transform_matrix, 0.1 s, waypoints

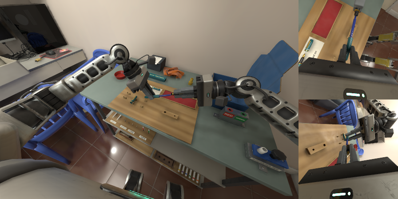R 430 -18 149, 0 94 -35, 9 35 93, 10. L 430 89 113, 0 -56 -83, -100 0 1, 12. Base. Head 14 47. Camera 117 20 431, 66 17 -73, 25 -97 0
right matrix: -0.996 0.092 0.001 0.430 0.033 0.347 0.937 -0.018 0.086 0.933 -0.349 0.149; gripper: 0.010
left matrix: 0.003 -1.000 -0.004 0.430 -0.826 0.000 -0.564 0.089 0.564 0.005 -0.826 0.113; gripper: 0.012
base: 0.000 0.000 0.000
head: 0.251 0.822

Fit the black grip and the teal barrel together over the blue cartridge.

right matrix: -0.996 0.093 -0.001 0.430 0.031 0.345 0.938 0.007 0.087 0.934 -0.347 0.141; gripper: 0.000
left matrix: -0.002 -1.000 -0.004 0.430 -0.819 0.004 -0.574 0.086 0.574 0.002 -0.819 0.114; gripper: 0.000
base: -0.001 0.000 0.000
head: 0.253 0.820
